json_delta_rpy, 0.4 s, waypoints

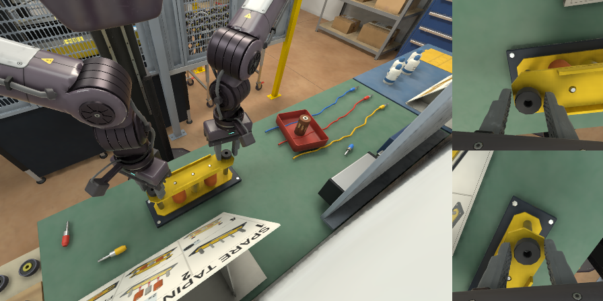R 460 -103 118, 0 0 -100, -84 -54 0, 38. L 461 111 119, 0 0 -100, -21 -98 0, 38. Base. Camera 760 -99 581, -52 36 -78, 54 84 3

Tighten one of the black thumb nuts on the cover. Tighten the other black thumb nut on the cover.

{"right": {"position": {"x": 0.2, "y": 0.0, "z": -0.2}, "rotation": {"roll": -0.1, "pitch": 0.1, "yaw": 53.0}}, "left": {"position": {"x": -0.7, "y": -0.3, "z": -0.5}, "rotation": {"roll": 0.2, "pitch": -0.1, "yaw": 52.4}}}
